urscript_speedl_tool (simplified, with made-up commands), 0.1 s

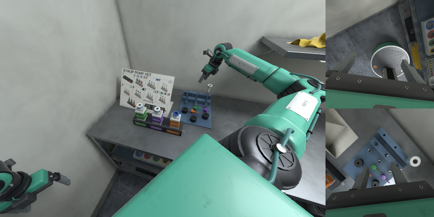R 280 383 680, -20 95 23, 76 0 65, 53. L -423 509 65, 0 100 0, 77 0 64, 110. Base. Head -40 44. Camera 628, 0 70 72, 100 0 0

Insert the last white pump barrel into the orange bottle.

right: speedl(in_tool([-0.026, 0.221, 0.114, -0.51, 0.56, 1.21]), a=5)
right: rq_move(132)
left: speedl(in_tool([0.000, 0.000, 0.000, 0.00, 0.00, 0.00]), a=5)
left: rq_move(0)
set_base([0.000, 0.000, 0.00])
set_head([0.00, 0.00])
